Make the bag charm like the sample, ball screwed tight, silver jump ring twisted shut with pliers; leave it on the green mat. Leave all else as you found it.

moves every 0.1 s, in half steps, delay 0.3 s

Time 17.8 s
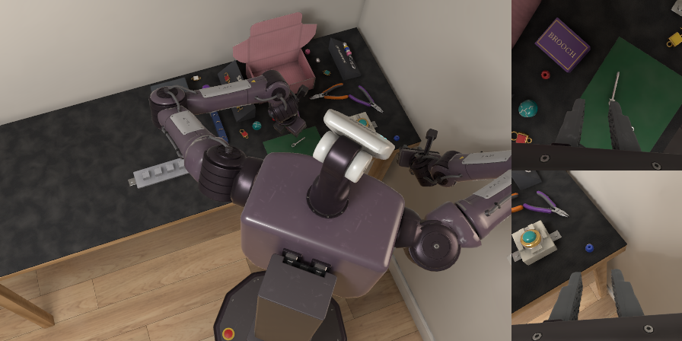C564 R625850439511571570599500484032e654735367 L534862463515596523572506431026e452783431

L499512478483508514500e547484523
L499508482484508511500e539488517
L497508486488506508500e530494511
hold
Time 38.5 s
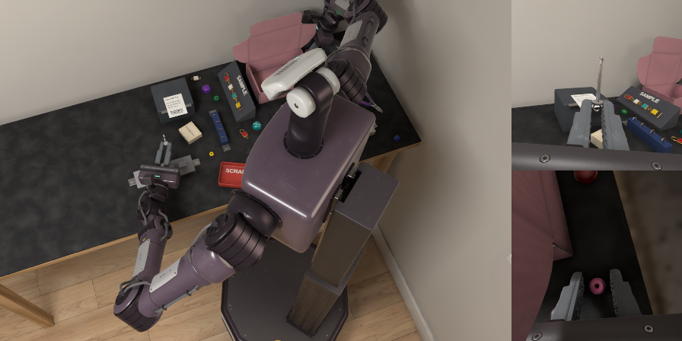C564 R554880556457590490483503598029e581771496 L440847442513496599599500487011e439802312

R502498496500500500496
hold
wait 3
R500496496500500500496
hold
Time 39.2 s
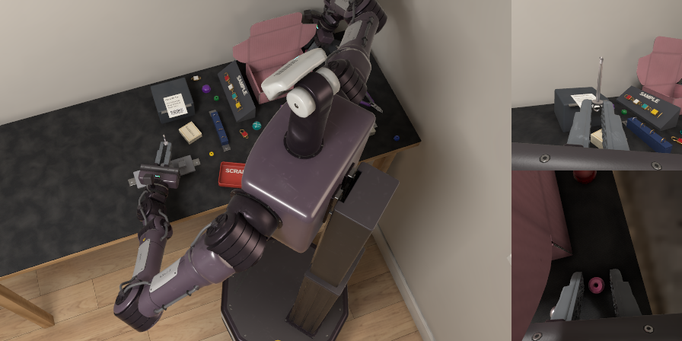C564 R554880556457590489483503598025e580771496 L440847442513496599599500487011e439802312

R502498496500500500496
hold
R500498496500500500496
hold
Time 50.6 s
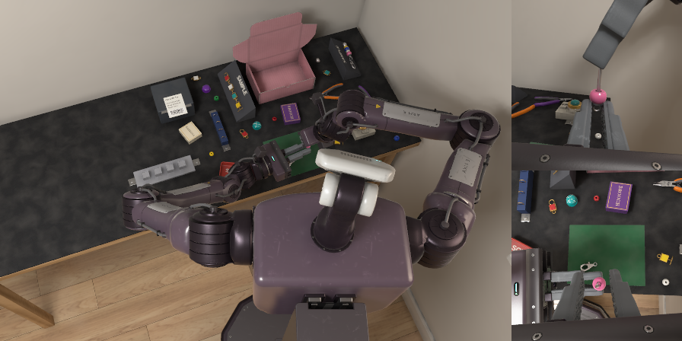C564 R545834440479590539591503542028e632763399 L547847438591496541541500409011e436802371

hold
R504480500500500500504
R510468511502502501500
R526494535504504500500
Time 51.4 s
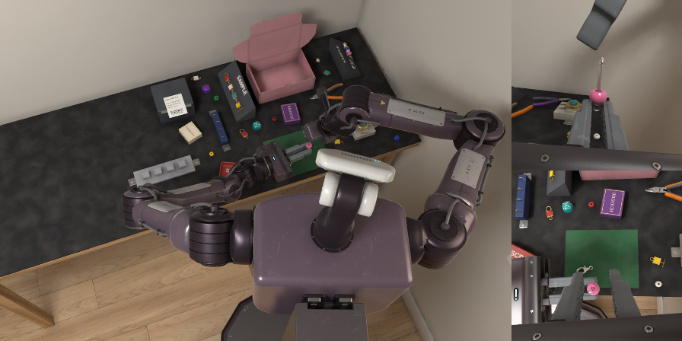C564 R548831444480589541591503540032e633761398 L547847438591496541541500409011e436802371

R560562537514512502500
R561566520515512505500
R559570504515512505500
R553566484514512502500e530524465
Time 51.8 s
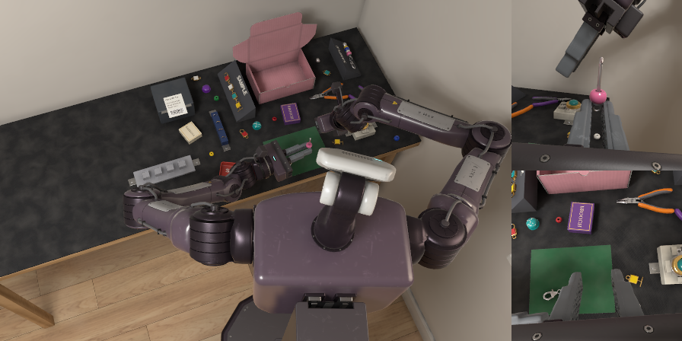C564 R562844460482585549594501533032e641768392 L547847439591496541541500409011e436802371

R543560466513510501500e527518468
R532552455512508503500
R525542452510508502500
R519532456507506503500
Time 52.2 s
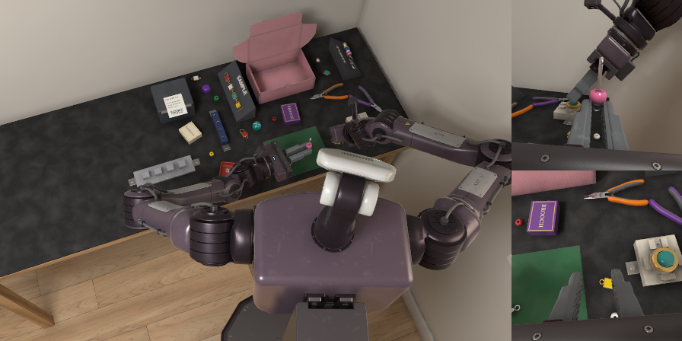C564 R573858460485580558597500525032e647773385 L547847439591496541541500409011e436802371

R513526464506504502500
R509514480
R501504492
hold
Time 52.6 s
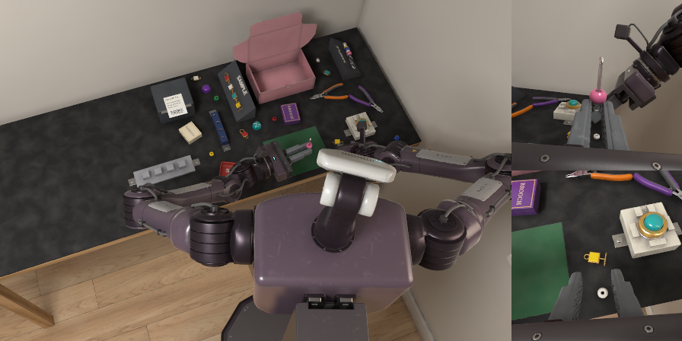C564 R579868451487575564598500520032e652776378 L547847439591496541541500409011e436802371

hold
hold
hold
R498498499
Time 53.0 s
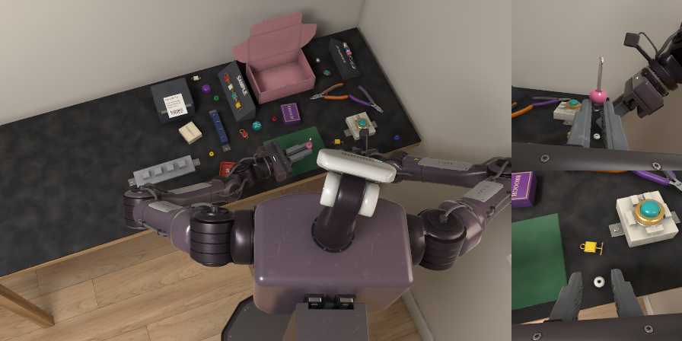C564 R580870448487575565598500519032e652777377 L547847439591496541541500409011e436802371

R496498498
hold
hold
hold
R499514506
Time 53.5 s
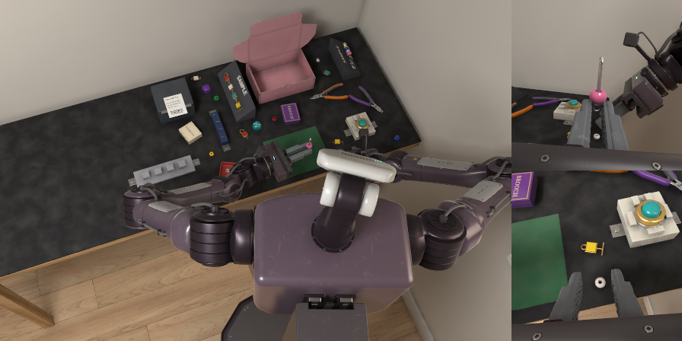C564 R580870448487575565598500519032e652777377 L547847439591496541541500409011e436802371

R501530513
R501536513
R500532511
R500526504
R500520500
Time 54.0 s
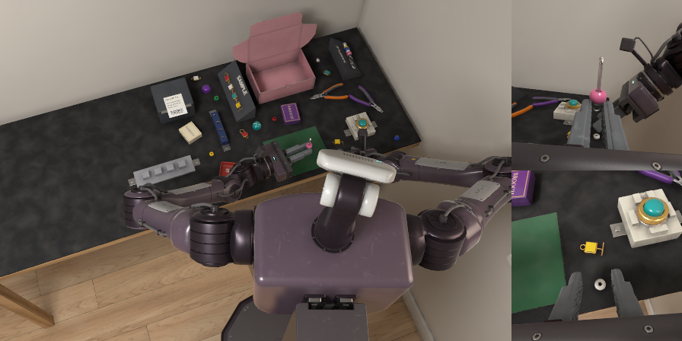C564 R580874451488575565598500519032e650780379 L547847439591496541541500409011e436802371

R502512496
hold
R499498497
hold
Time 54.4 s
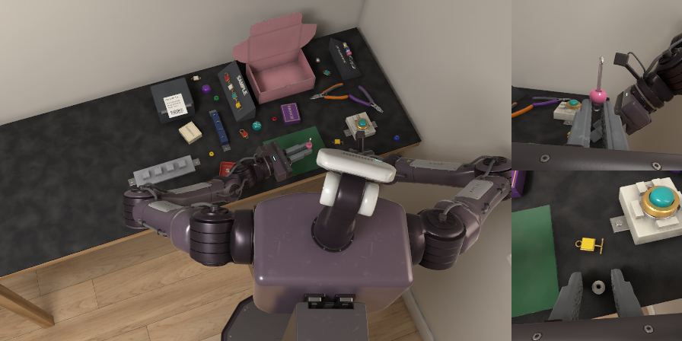C564 R580880452488575565598500519032e648782380 L547847439591496541541500409011e436802371

R498498499502500501496
hold
hold
hold
hold
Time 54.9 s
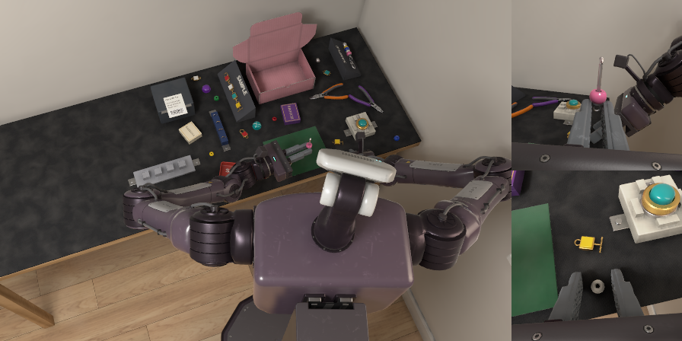C564 R580880452487574566598500519032e648782380 L547847439591496541541500409011e436802371

R501498498500500500496
hold
R499498497500500500496
R499498497
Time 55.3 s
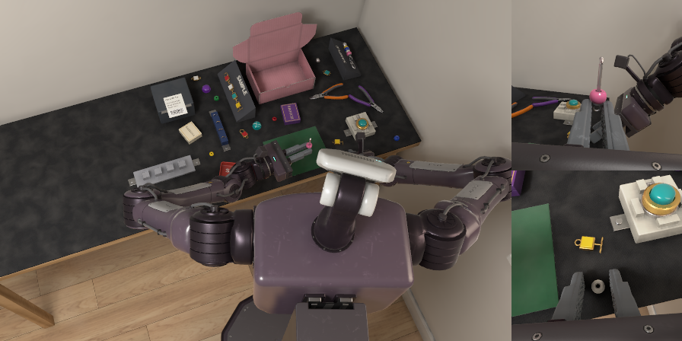C564 R580880452487574566598500519028e648782380 L547847439591496541541500409011e436802371

R499498497500500500496
hold
R501498498501500498496
hold
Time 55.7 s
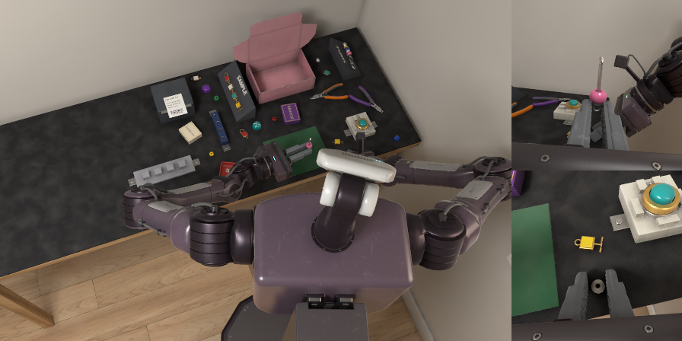C564 R580880452487574566598500519016e648782380 L547847439591496541541500409011e436802371

R499498497500500500496
hold
hold
R498472499
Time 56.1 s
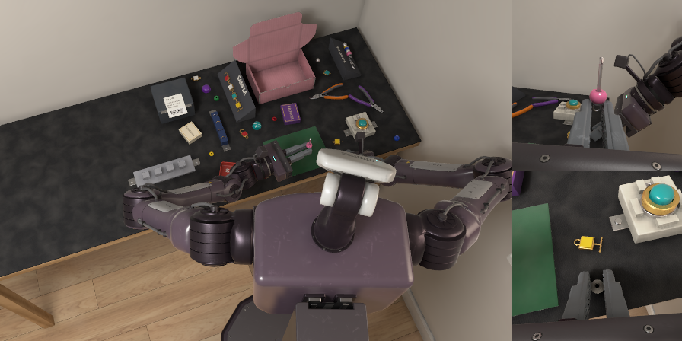C564 R580880452488574566598500519014e648782380 L547847439591496541541500409011e436802371

R494444504
R477436523500498500500
R459438539500492500500e483478530
R457424540500492500500
R466408533498492499500
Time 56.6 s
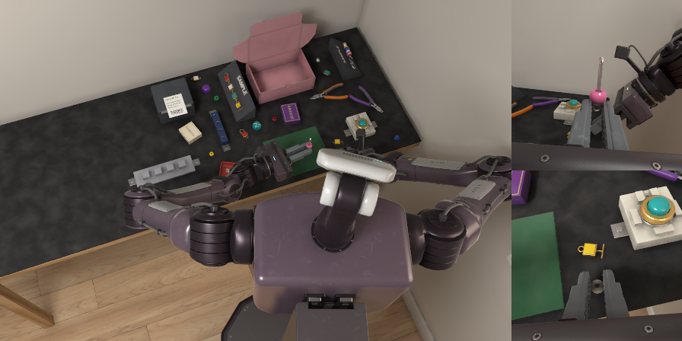C564 R579872453487574566598500519014e649779380 L547847439591496541541500409011e436802371

R473402521498492499500
R478396515500494500500
R482396507500494500500
R480398500500492500500
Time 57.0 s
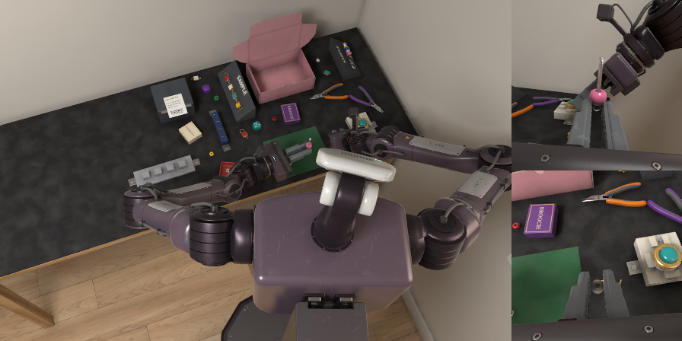C564 R570855461483575565597500525014e648772385 L547847439591496541541500409011e436802371

R475400487500492500500e497458512
R468408473500490500500
R458428451500490500500
R451456433500490500500
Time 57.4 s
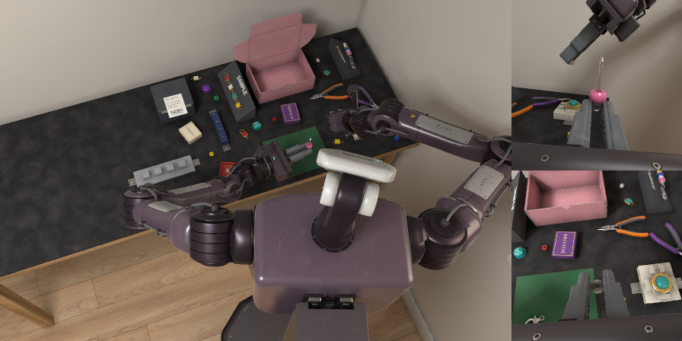C564 R566832462479574564595500531014e648764386 L547847439591496541541500409011e436802371

R449490428501490498500
R452520429500492500500
R461534439500494500500
R469534450500496500500
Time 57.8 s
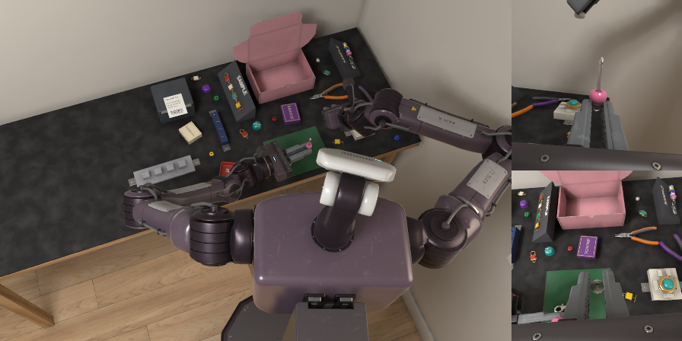C564 R558819453475574562593500537014e647760388 L547847439591496541541500409011e436802371

R476530459500496500500
R483522469
R491512481
hold
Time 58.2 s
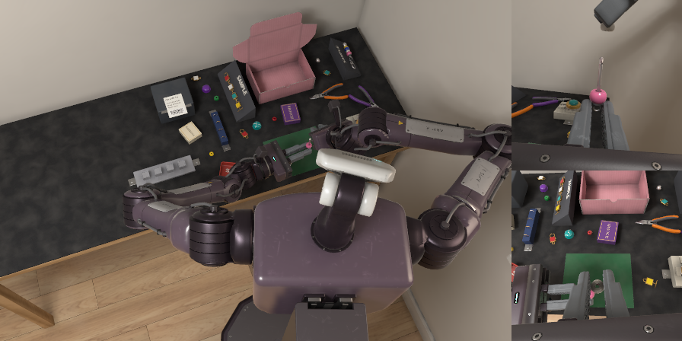C564 R548826439472574561591499542014e642765391 L547847439591496541541500409011e436802371

R501500498
hold
R500498500
R498500506
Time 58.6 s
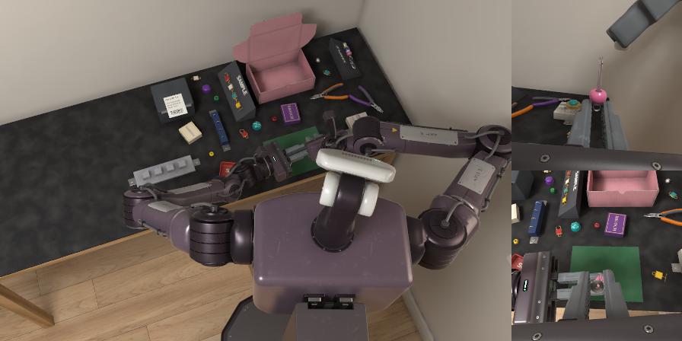C564 R546828436472574561590499543014e642766392 L547847439591496541541500409011e436802371

R497502512
R496502514
R496502514
R498506510
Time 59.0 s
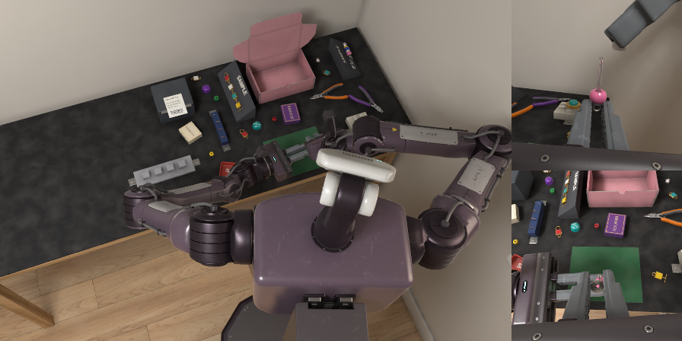C564 R546828437472574561591499542014e641766392 L547847439591496541541500409011e436802371

R498510504
R500514500
R501514498
R501508498
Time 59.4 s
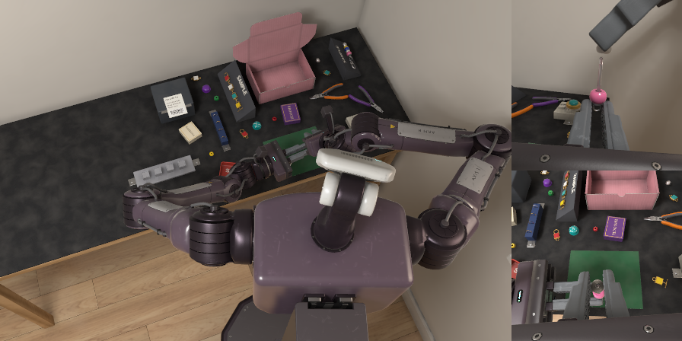C564 R545830440472574561591499543014e641767392 L547847439591496541541500409011e436802371

hold
hold
R501500498500500500514
hold
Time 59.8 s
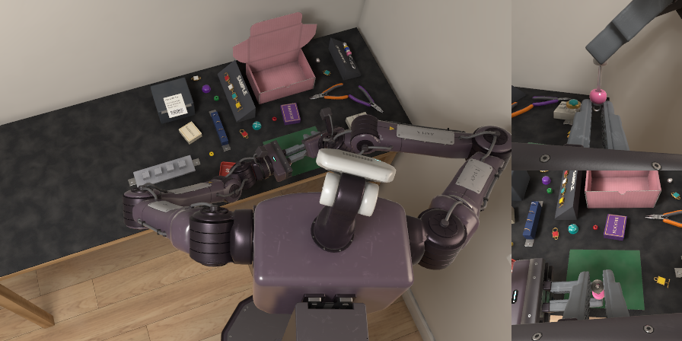C564 R545832440472574561591500543014e641768392 L547847439591496541541500409011e436802371

hold
hold
hold
hold
hold
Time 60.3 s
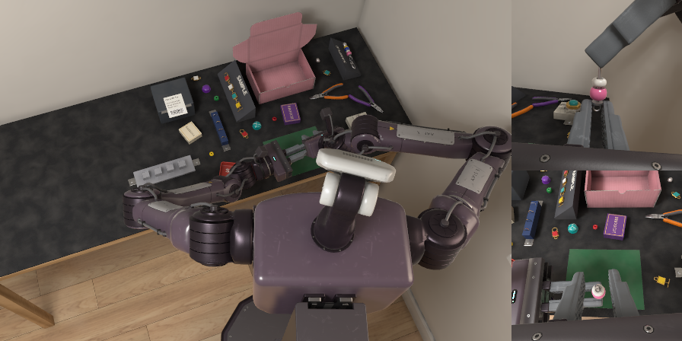C564 R545833440472574561591500543028e641768392 L547847439591496541541500409011e436802371

R501478503500500500504e498484506
R503462514
R511478546500504500500
R519506576500506500500
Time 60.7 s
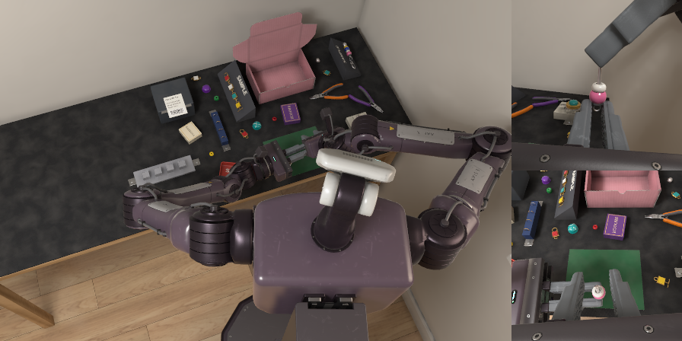C564 R545833440472574561591500542028e641768392 L547847439591496541541500409011e436802371

R528520591500506500500
R536524592498508499500
R542528588500510500500
R544530584500510500500
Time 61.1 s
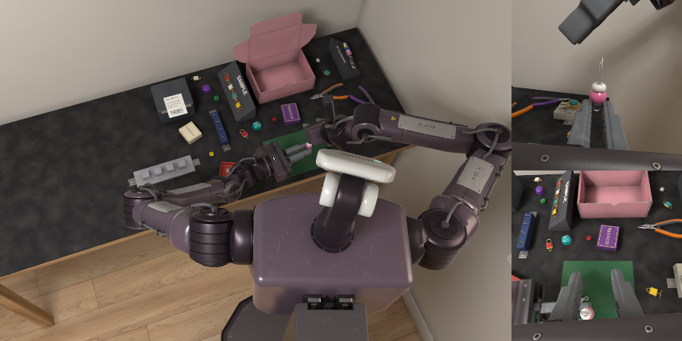C564 R548830453474574561592500540032e640766393 L547847439591496541541500409011e436802371

R551534579500510500500
R555536574500512500500
R563540566500514500500e485508509
R570544561500514500500
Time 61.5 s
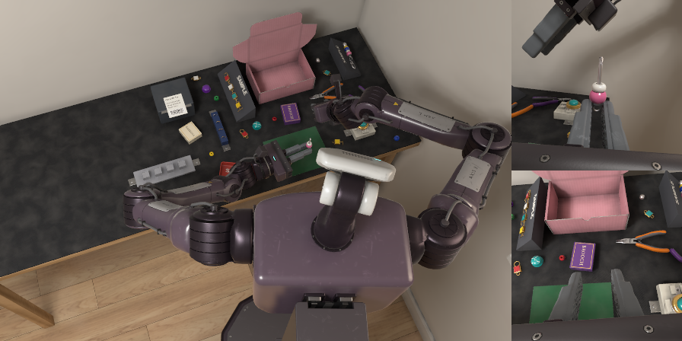C564 R556836471478575562594500534032e638767394 L547847439591496541541500409011e436802371

R576544550500516500500
R580544537500518500500
R586546518500518500500
R591546502500518500500
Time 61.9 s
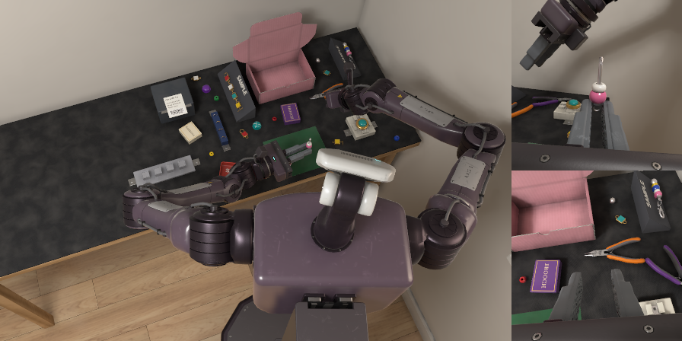C564 R570845487484576564597500524032e636769395 L547847439591496541541500409011e436802371

R592544483501520498500
R589538466503520499500
R584534451502518501500
R578532440502518501500
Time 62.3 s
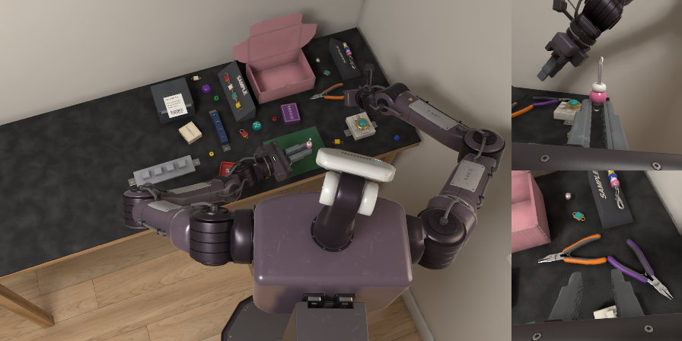C564 R589856493493576565599500511032e639773392 L547847439591496541541500409011e436802371

R570526434503516499500
R564522434501514498500
R554518436500512500500
R544514443502510501500
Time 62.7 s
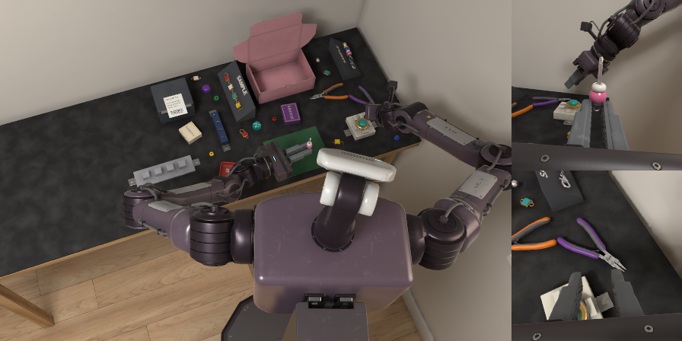C564 R608864483503575566600500496032e648775383 L547847439591496541541500409011e436802371

R536512452502508501500e521490472
R529508463501506498500
R515502480
R501500492500500500500
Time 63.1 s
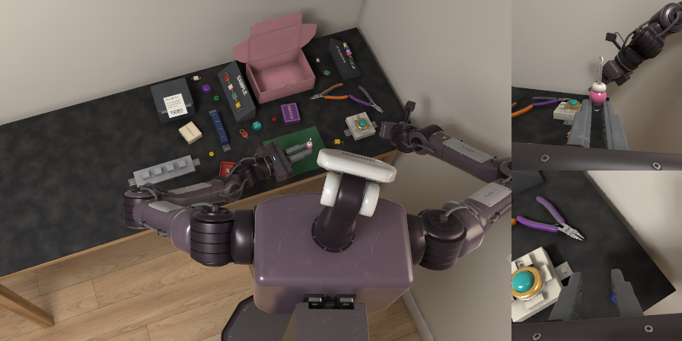C564 R622869468509574566599500486032e658774371 L547847439591496541541500409011e436802371

hold
hold
R501514507
R503528514
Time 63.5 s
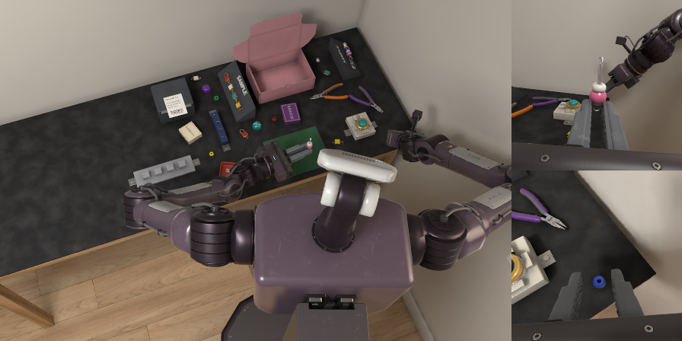C564 R625870465511574566599500484032e659773369 L547847439591496541541500409011e436802371

R503534514
R502532510
R500526504
R501520498
